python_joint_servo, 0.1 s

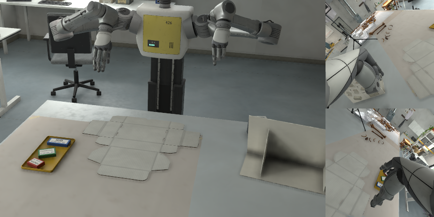R joints 71 56 -37 108 -118 98 -126, 613 -169 349, 0 0 -100, 100 0 0, 102, tips 10 -3 135, 25 116 133, 7 115 135, -11 114 131. L joints 62 80 -33 124 75 -88 57, 604 334 407, 0 0 -100, -100 0 0, 0, tips 23 -48 87, 18 -53 135, 7 -47 80, -11 -43 71. Torso joints 839. Base. Camera 2270 403 975, -89 -16 -44, -19 98 3
right.servo_j([1.235, 0.984, -0.644, 1.876, -2.061, 1.714, -2.191])
right.gripper.move(0.102)
right.move_thumb(0.010, -0.003, 0.135)
right.move_index(0.025, 0.116, 0.133)
right.move_middle(0.007, 0.115, 0.135)
right.move_ring(-0.011, 0.114, 0.131)
left.servo_j([1.077, 1.393, -0.582, 2.165, 1.305, -1.539, 0.989])
left.gripper.move(0.000)
left.move_thumb(0.023, -0.048, 0.087)
left.move_index(0.018, -0.053, 0.135)
left.move_middle(0.007, -0.047, 0.080)
left.move_ring(-0.011, -0.043, 0.071)
torso.move(0.839)
base.move(0.000, 0.000, 0.000)

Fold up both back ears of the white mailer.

right.gripper.move(0.056)
right.move_thumb(0.027, 0.090, 0.115)
right.move_index(0.029, 0.153, 0.107)
right.move_middle(0.006, 0.153, 0.122)
right.move_ring(-0.016, 0.146, 0.115)
left.move_index(0.018, -0.052, 0.135)
